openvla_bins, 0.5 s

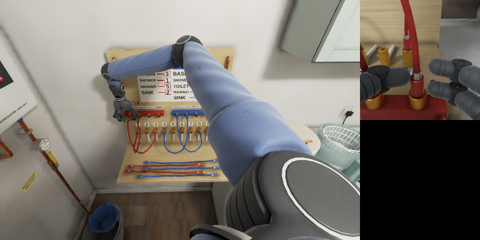R -342 -2 1090, 0 68 74, -100 -3 3, 21, tips 0 -23 159, 15 19 160, -15 21 160. Base. Head -48 37. Camera 965, 0 -80 -60

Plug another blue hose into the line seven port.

150 130 96 130 136 134 50 128 128 128 128 128 128 128 128 128 128 128 128 128 128
